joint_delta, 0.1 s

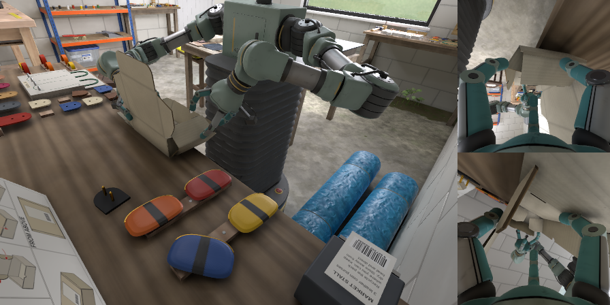R joints 57 37 -58 86 -83 72 6, 529 -48 855, -4 90 -44, -100 -5 -1, 102, tips 0 -62 146, 44 29 147, -53 31 147. L joints 72 61 -65 119 -109 82 78, 463 190 898, 20 -53 -83, 72 65 -24, 93, tips 0 55 147, 47 -27 147, -47 -27 147. Torso joints 262. Base. Camera 865 664 1242, -59 -55 -59, -71 70 6

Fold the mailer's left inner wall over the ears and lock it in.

R480496501496499487480527t500505500i553510482m500500500 L390563561538553340549491t500492500i496502500m504503500 B500500500
